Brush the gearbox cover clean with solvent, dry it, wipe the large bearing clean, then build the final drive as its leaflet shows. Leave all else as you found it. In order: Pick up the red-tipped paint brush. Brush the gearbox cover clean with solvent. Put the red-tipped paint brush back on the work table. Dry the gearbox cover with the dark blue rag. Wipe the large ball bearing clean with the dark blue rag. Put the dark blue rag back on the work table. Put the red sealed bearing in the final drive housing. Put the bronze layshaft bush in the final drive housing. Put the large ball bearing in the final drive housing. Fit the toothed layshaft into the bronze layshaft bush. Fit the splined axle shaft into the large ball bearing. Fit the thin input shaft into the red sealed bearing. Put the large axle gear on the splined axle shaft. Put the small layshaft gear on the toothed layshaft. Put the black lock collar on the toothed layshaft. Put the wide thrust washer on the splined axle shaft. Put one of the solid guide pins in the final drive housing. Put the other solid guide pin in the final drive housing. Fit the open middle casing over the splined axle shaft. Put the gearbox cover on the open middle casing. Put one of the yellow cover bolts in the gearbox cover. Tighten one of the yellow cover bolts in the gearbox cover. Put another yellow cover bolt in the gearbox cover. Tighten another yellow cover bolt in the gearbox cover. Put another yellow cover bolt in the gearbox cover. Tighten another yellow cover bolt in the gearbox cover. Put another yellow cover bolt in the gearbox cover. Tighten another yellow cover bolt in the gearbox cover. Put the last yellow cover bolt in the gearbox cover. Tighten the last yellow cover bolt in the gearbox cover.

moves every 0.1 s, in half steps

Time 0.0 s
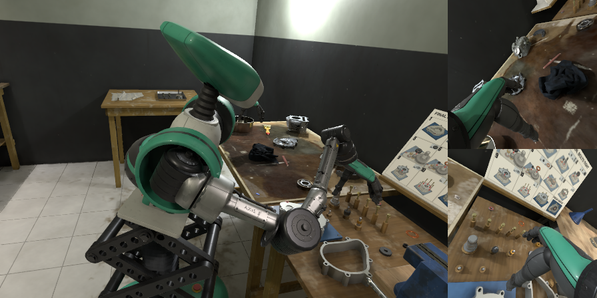C523 R608612443499600499599501488096t515488623i521606624m504606625r487607622l472604602e542600381 L539604609499600499401500512096t515512623i521394624m504394625r487393622l472396602e468600565

hold
B499502503
B497507512
L499500501 B494514523
B491521534
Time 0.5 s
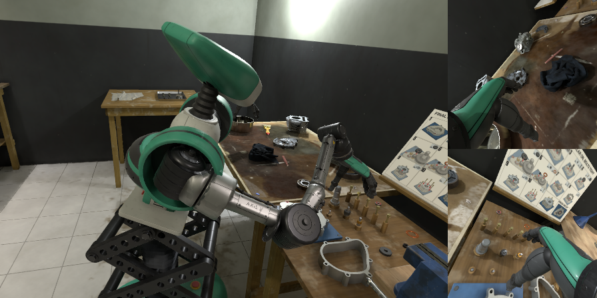C523 R607612454499600500600501492096t515488623i521606624m504606625r487607622l472604602e544600387 L531603616499600500400499507096t515512623i521394624m504394625r487393622l472396602e463600568

B488528545
B485533555
B483538563
B481541569
B479544574
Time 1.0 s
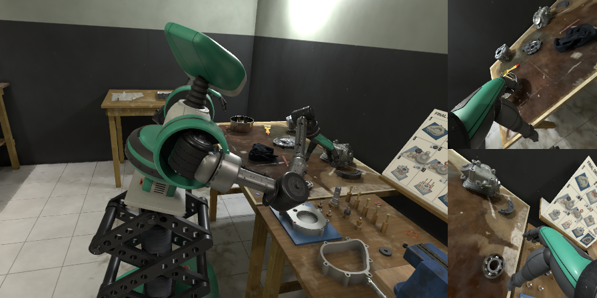C523 R595612506499600499599501514096t515488623i521606624m504606625r487607622l472604602e547600424 L485604648499600499401499485096t515512623i521394624m504394625r487393622l472396602e431600585

B478546576
B478546577
B479545575
B480543572
B481540567
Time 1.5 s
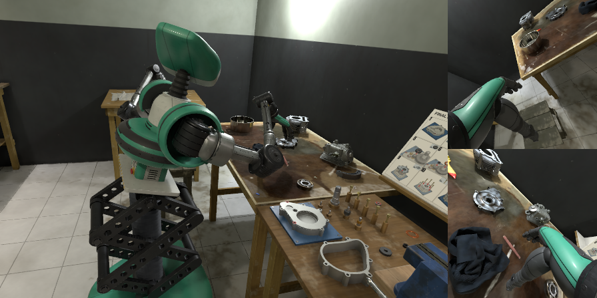C523 R564612565500600499591501540096t515488623i521606624m504606625r487607622l472604602e541600473 L420604671500600499409500459096t515512623i521394624m504394625r487393622l472396602e385600596

R500498497 B483536560
B486531551
B490525541
B493518530
B496511518
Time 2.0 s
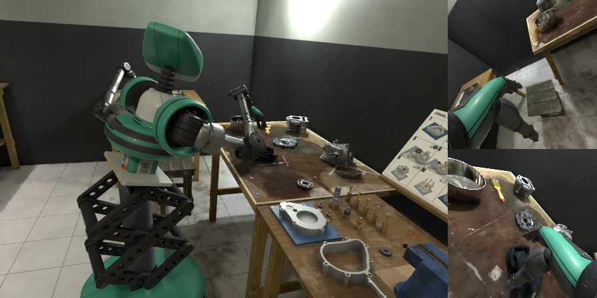C523 R540612594500600499584501554096t515488623i521606624m504606625r487607622l472604602e530600503 L381604677500600499416500445096t515512623i521394624m504394625r487393622l472396602e355600597

B499504508
B503502508
B509505515
B516509526
B522512536
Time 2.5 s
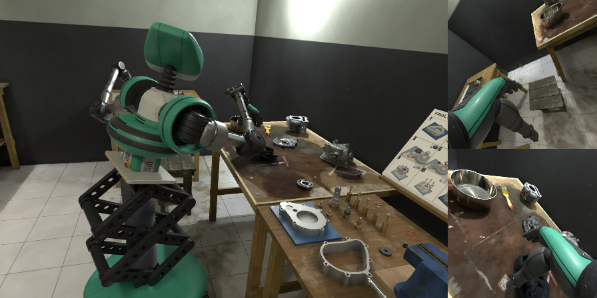C523 R536612605500600499580500559096t515488623i521606624m504606625r487607622l472604602e530600513 L372604678500600499420500440096t515512623i521394624m504394625r487393622l472396602e351600597

B527514545
B531517553
B535520560
B538522566
B540523570
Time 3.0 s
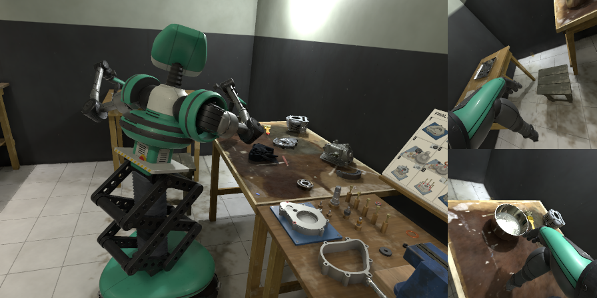C523 R520612646500600499566501575096t515488623i521606624m504606625r487607622l472604602e534600552 L344604682500600499435500424096t515512623i521394624m504394625r487393622l472396602e341600598

B541524572
B542525572
B542525571
B540523569
B537522565
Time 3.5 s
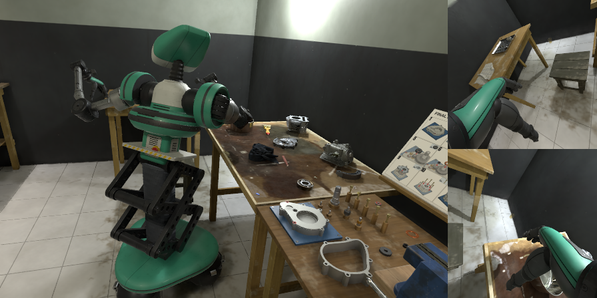C523 R489612690500600499545501589096t515488623i521606624m504606625r487607622l472604602e527600602 L310604680500600499456499410096t515512623i521394624m504394625r487393622l472396602e329600598

B534520559
B530517551
B525514543
B520511535
B515507525
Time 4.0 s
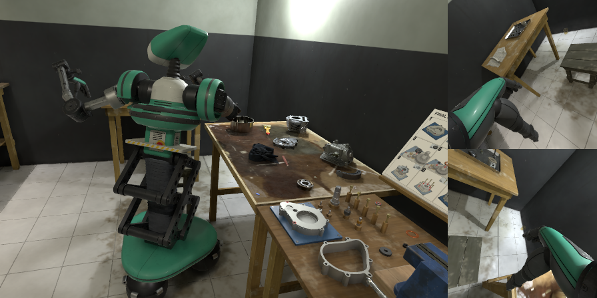C523 R464612712501600499529501596096t515488623i521606624m504606625r487607622l472604602e514600635 L289604673501600499471500404096t515512623i521394624m504394625r487393622l472396602e320600595

B508504514
hold
hold
hold
hold
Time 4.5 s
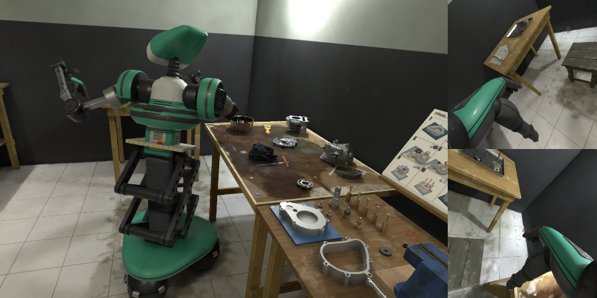C523 R461612714501600499528501596096t515488623i521606624m504606625r487607622l472604602e512600639 L287604672501600500473500404096t515512623i521394624m504394625r487393622l472396602e319600594

hold
hold
hold
hold
R500486500e487500495 L499488499e502502509
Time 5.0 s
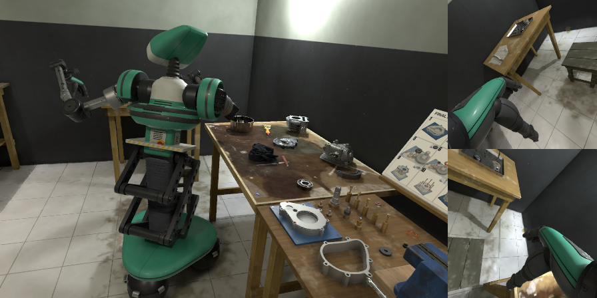C523 R462612714501600499528501596096t515488623i521606624m504606625r487607622l472604602e512600639 L287604672501600499473499404096t515512623i521394624m504394625r487393622l472396602e319600594

R499466499501500499500e474492486 L500472497501500499500e503496519
R500448497503500500500e466476480 L500454497e505482523
R500442497e464466478 L499446496e503470521
R501446499e466462480 L499446499e502466520
R500458500e470464482 L500454500e503466516
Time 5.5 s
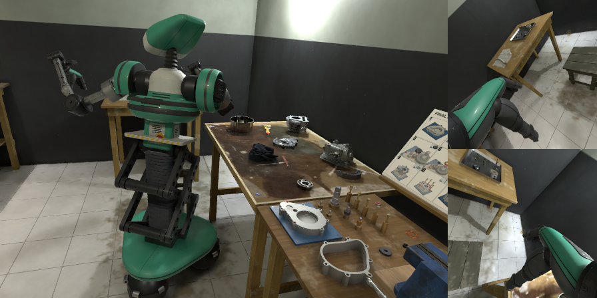C523 R461598713500600500528500596096t515488623i521606624m504606625r487607622l472604602e504594635 L287591671501600500473501404096t515512623i521394624m504394625r487393622l472396602e320594600

R501466501e471466480 L501460501e504468513
R501474501e471470477 L501468501499500501500e507470510
R500486500500500500500e471480477 L501480501e509480510
R500500500e479496486 Le508494509
Re489506497 L500502500
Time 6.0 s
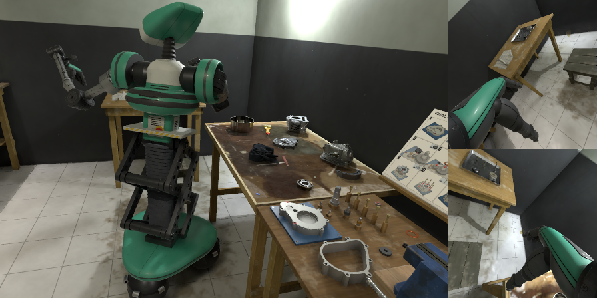C523 R461594713500600500528500596096t515488623i521606624m504606625r487607622l472604602e497587629 L287586672501600500473500404096t515512623i521394624m504394625r487393622l472396602e321588603

L500502503
R501496501500500500500
hold
R514500495500504500500t500505501i500495501m500494500r500495500l500496502e514496501
R537506490500512500500t500511501i500489501m500489500r500489500l500492504e541496498
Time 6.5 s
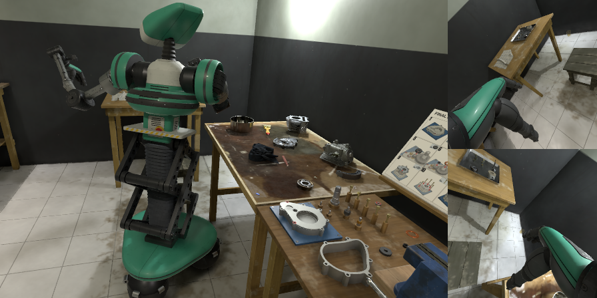C523 R463595713501600499530500595096t515491624i521602625m504603625r488603622l472602604e498588630 L287586672501600500473500404096t515512623i521394624m504394625r487393622l472396602e321589603

R569512486500522500500t500511501i500488501m500488500r500488500e568494492
R591518482501530499500t500513500i500488500m500488500r500488500l500495502e587490486
R604520478501534499500t500512500i500489500m500488500r500488500l501494503e592486479
R607520475500536500500t500501500i500501500m500499500r500494500l501493503e575496472
R606520477500536500500t500512500i500495500m500496500r500494500l500490502e555506469
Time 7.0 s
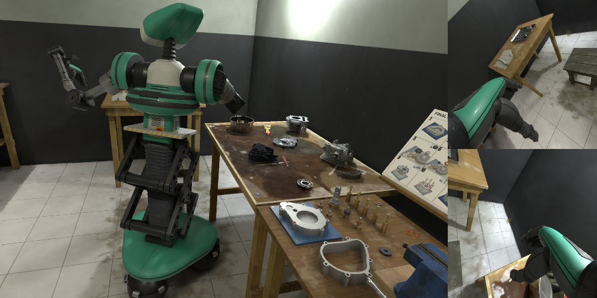C523 R488600708501600500556499583068t515506625i521589626m504589625r488586622l473591609e518587625 L287586672501600500473500404096t515512623i521394624m504394625r487393622l472396602e321589603

R603522477499536499500t500502500i500498500r500498500l500495501
R603522477500536497500t500503500m500495500r500497500l500496500
R603520479500536497500t500502500i500499500m500499500
R603520479500536497500t501517498i500492499m500496499
R602520478500536500500t500501500i500499500m500498500
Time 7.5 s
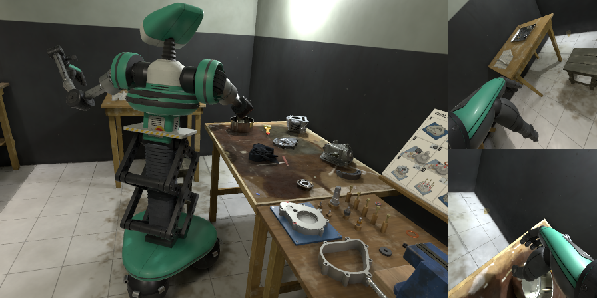C523 R516606702503600500580498560047t516519624i521580625m504583625r488583622l473585609e528590616 L287586672501600500473500404096t515512623i521394624m504394625r487393622l472396602e321589603

R602520478501536499500i500499500e534502472
R602522478500536497500i500502500e531498475
R602520478500536497500e525498477
R602520478501536499500e522498480
R603522479501536499500e521496481
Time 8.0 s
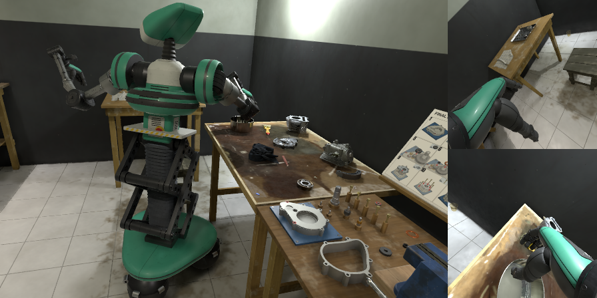C523 R543611696504600500595496531055t515512625i521582625m504583625r488583622l473585609e535590609 L287586672501600500473500404096t515512623i521394624m504394625r487393622l472396602e321589603

R603522479501536499500
R604520478500536497500
R606522477500534497500
R604522478501534499500
R597526479501532499500
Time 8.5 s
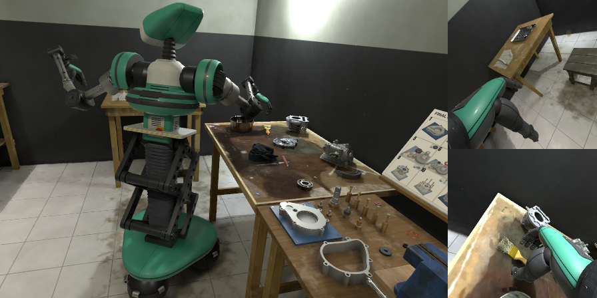C523 R570618690504600499600496500055t515512625i521582625m504583625r488583622l473585609e539588607 L287586672501600500473500404096t515512623i521394624m504394625r487393622l472396602e321589603

R574530484501524499500
R541534492500514497500
R514530498
R503516500
R500502500500500500500
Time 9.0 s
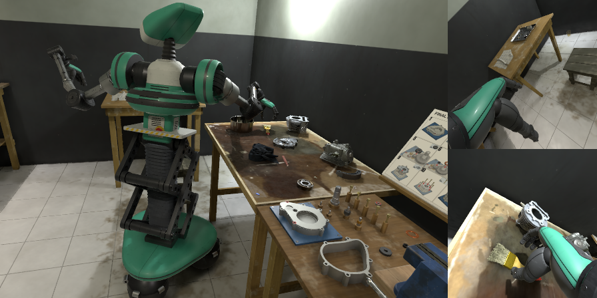C523 R579624688506600499599494491055t515512625i521582625m504583625r488583622l473585609e539588607 L287586672501600500473500404096t515512623i521394624m504394625r487393622l472396602e321589603

hold
hold
hold
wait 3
R501518499500502500500
R503540497501504501500
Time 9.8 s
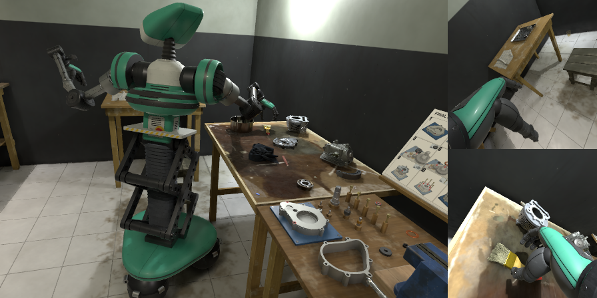C523 R579626688505600499599495490055t515512625i521582625m504583625r488583622l473585609e539588607 L287586672501600500473500404096t515512623i521394624m504394625r487393622l472396602e321588603

R503554497501504501500e497510494
R503554497503504500500
R503546497
R500536497
R500518500500500500500
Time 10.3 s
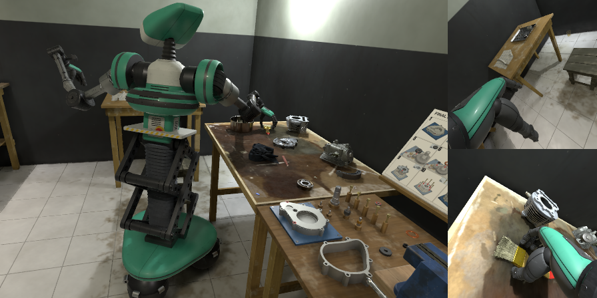C523 R579638688505600500599495487055t515512625i521582625m504583625r488583622l473585609e537591606 L287586672501600500473500404096t515512623i521394624m504394625r487393622l472396602e321589603

hold
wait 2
R500500500
R500504500
R500508500
R500510500
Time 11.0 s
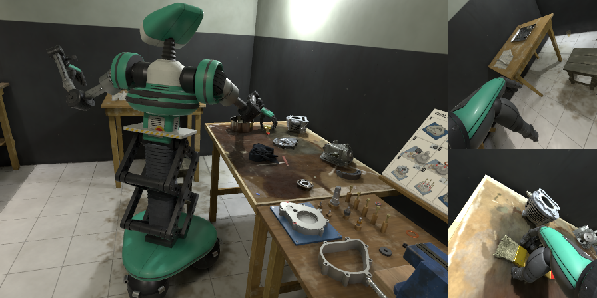C523 R579639688505600500599495487056t515512625i521582625m504583625r488583622l473585609e537591607 L287586672501600500473500404096t515512623i521394624m504394625r487393622l472396602e321589603

R500500500
hold
Rt500499500
hold
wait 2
Rt500505500i500495500m500495500r500495500l500495500
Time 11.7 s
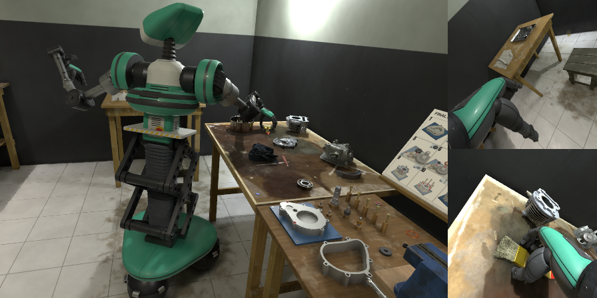C523 R579639688505600500599495487056t515511624i521582625m504582625r488583622l473584609e537591607 L287586672501600500473500404096t515512623i521394624m504394625r487393622l472396602e321589603

hold
Ri500495500m500495500r500495500l500496500
Rt500504500i500495500m500495500r500495500l500495500
Rt500504500i500495500m500495500r500495500
Rt500504500i500495500m500495500r500495500l500496500
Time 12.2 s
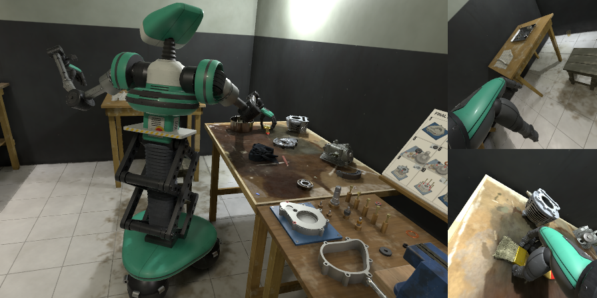C523 R579639688505600500599495487042t515517625i521574625m504574625r488574622l473576609e537591607 L287586672501600500473500404096t515512623i521394624m504394625r487393622l472396602e321589603

Rt500505500i500495500m500495500r500495500l500495500
Rt500501500i501500500m500499500r500494500l500495500
Rt501515497i500494499m500497499l500496500
R500502500t502530492i499486497m500493498
Rt504540486i499480494m500489496
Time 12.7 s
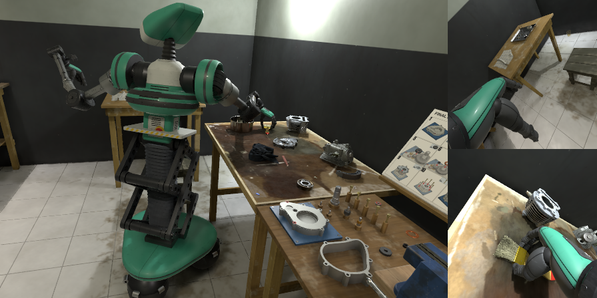C523 R579639688505600500599495487038t516520624i521572625m504573626r488569622l472570609e537591607 L287586672501600500473500404096t515512623i521394624m504394625r487393622l472396602e321589603

R500502500t503537487i499479494r500494498l500499500
Rt503538486i499477493m501486495r500493498l500497500
Rm501486496
Rr501495499
Rt502538486
R500504500
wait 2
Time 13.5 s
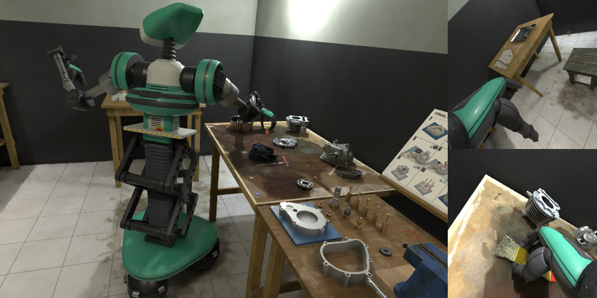C523 R579639688505600500599495487037t516521624i520572625m504572626r487567621l472568609e537591607 L287586672501600500473500404096t515512623i521394624m504394625r487393622l472396602e321589603

R499478499
R499450499
R492418497497496500500
R479400495492490500500
R468392491487482498500
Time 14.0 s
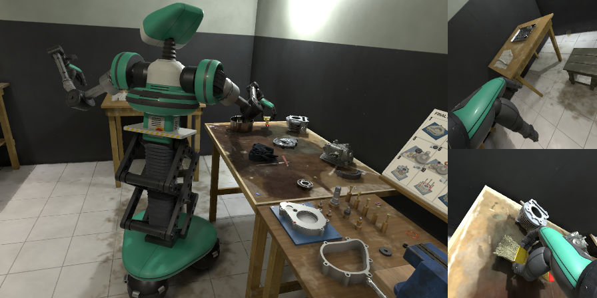C523 R576621687505600496600494492037t516521624i520572625m504572626r488566621l472568609e539589606 L287586672501600500473500404096t515512623i521394624m504394625r487393622l472396602e321589603

R458398489483474496500t501538486i500476493
R451432488476464492500
R447468489470454484500e515488492
R445490490467448481500
R447498489467448481500
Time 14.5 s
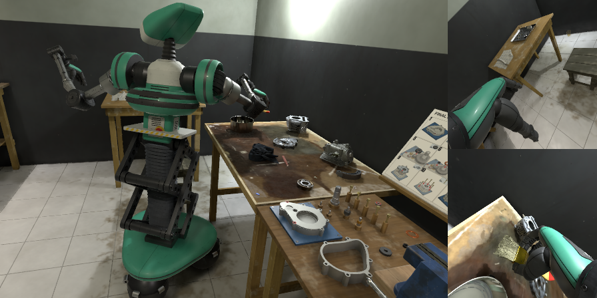C523 R563609684522595478594486532037t516520624i521572625m504572626r488566621l472568609e543585605 L287586672501600500473500404096t515512623i521394624m504394625r487393622l472396602e321589603

R445502487465448483500
R445502487467448481500
R447502486467448481500
R447504486467450481500
R447504486467450481500
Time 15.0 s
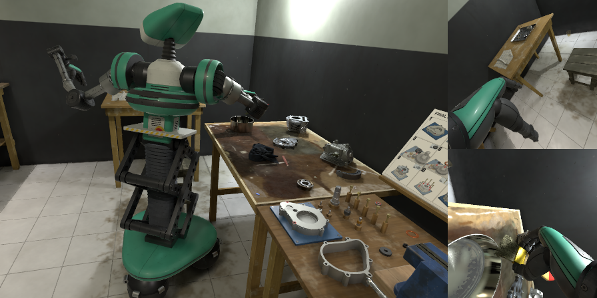C523 R550609680551580468565489575037t516520624i521572625m504572626r488566621l472568609e545585601 L287586672501600500473500404096t515512623i521394624m504394625r487393622l472396602e321589603

R447508486467450481500
R448528485471454483500t500538486i500477493m500486495
R453552486478464488500e503506489
R465576488486478494500
R476586492
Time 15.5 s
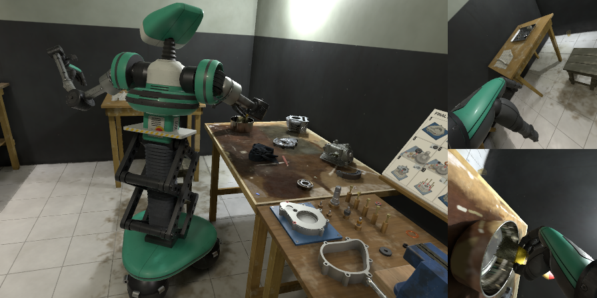C523 R540621677569567472537500593037t514520624i522572625m504573626r488567621l472568609e546586598 L287586672501600500473500404096t515512623i521394624m504394625r487393622l472396602e321589603

R485576495
R490552498500500500500
R496526498
hold
hold
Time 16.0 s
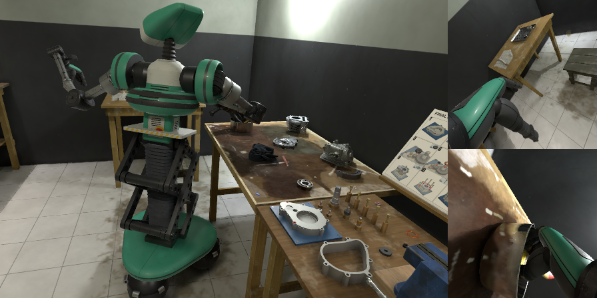C523 R538631676569566472537500593037t514520624i522572625m504573626r488567621l472568609e544591597 L287586672501600500473500404096t515512623i521394624m504394625r487393622l472396602e321589603

R500500500
hold
hold
hold
R500474500t503538486
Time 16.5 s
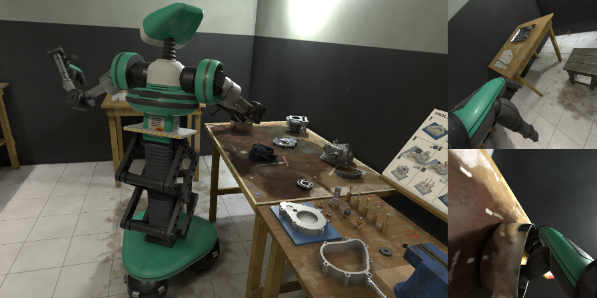C523 R538631676569567472537500593037t514520624i522572625m504573626r488567621l472568609e544591597 L287586672501600500473500404096t515512623i521394624m504394625r487393622l472396602e321589603

R500448500
R500428500
R503424497
R522426488500502500500e523468495
R545436475
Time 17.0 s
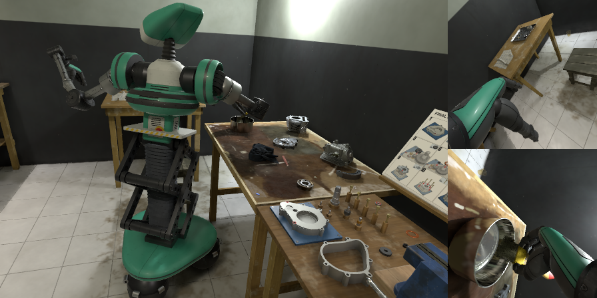C523 R541612675569567472538500593037t514520624i522572625m504573626r488567621l472568609e547586598 L287586672501600500473500404096t515512623i521394624m504394625r487393622l472396602e321589603

R573452461500506500500
R593470448500510500500
R605484443500512500500
R606494441500514500500
R606498441500516500500e532454428
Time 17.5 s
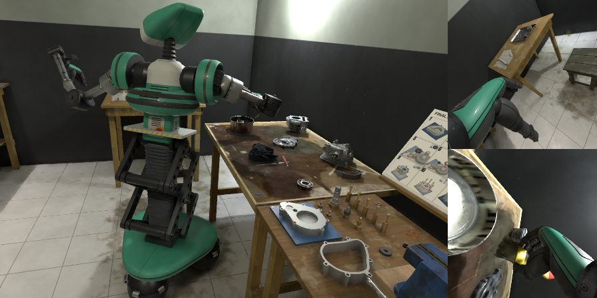C523 R566607661566567466547500589037t514520624i522572625m504573626r488567621l472568609e558576581 L287586672501600500473500404096t515512623i521394624m504394625r487393622l472396602e321589603

R608500443499516499500e527448429
R608498443500514500500
R606500441500514500500
R605508443500514500500
R600520447500512500500
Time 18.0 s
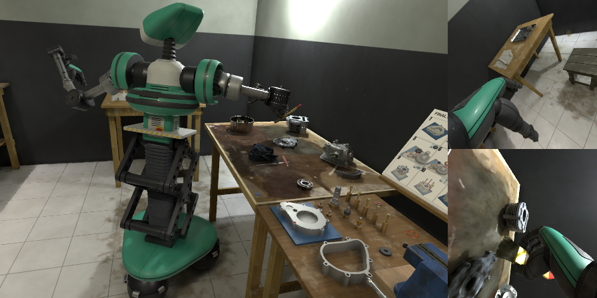C523 R594608645561567457558500582037t514520624i522572625m504573626r488567621l472568609e563564564 L287586672501600500473500404096t515512623i521394624m504394625r487393622l472396602e321589603

R581544456500508500500t504538486i498477493m500485494
R561564466500506500500
R539562478
R522546488
R509524495
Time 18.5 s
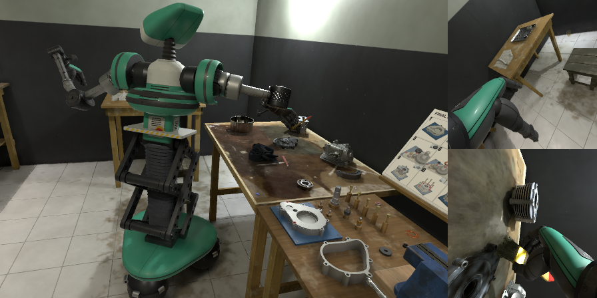C523 R606621638559567454561501579037t516520624i520572625m503572625r487566621l472568609e563562559 L287586672501600500473500404096t515512623i521394624m504394625r487393622l472396602e321589603

hold
hold
hold
R503524494
R509544489t501539486r501498500
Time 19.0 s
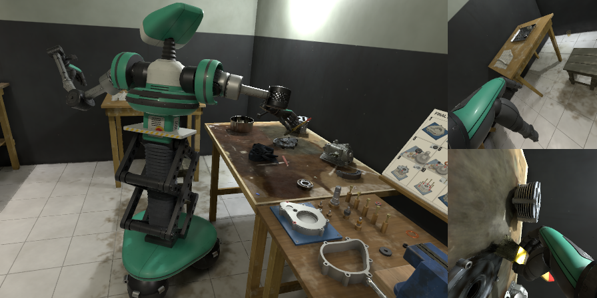C523 R606625637559567455561500579037t516520624i520572625m503572625r487566621l472568609e562562559 L287586672501600500473500404096t515512623i521394624m504394625r487393622l472396602e321589603

R527540476
R544522465501498501500
R557508456
R559500455
R557492456
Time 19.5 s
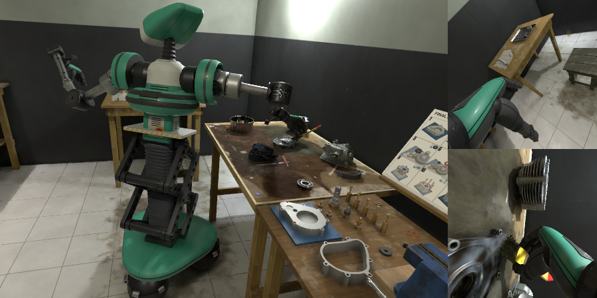C523 R619629627559567455560500580037t516520624i520572625m503572626r488566622l472568609e562558555 L287586672501600500473500404096t515512623i521394624m504394625r487393622l472396602e321589603

R547482463
R515464481
R477450502
R437462520
R409484528t500538486m501485494r500497499
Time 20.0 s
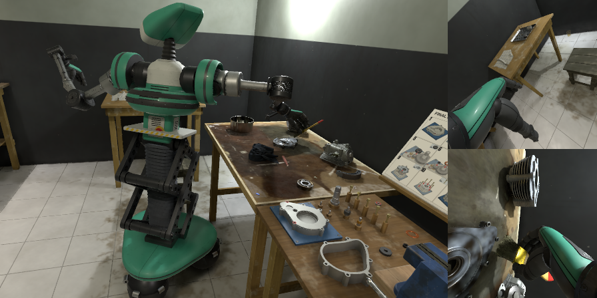C523 R615621626559567456560500580037t516520624i520572625m503572626r488566621l472568609e562550551 L287586672501600500473500404096t515512623i521394624m504394625r487393622l472396602e321589603

R396498535
R401502533
R421518526
R448536514
R487542495
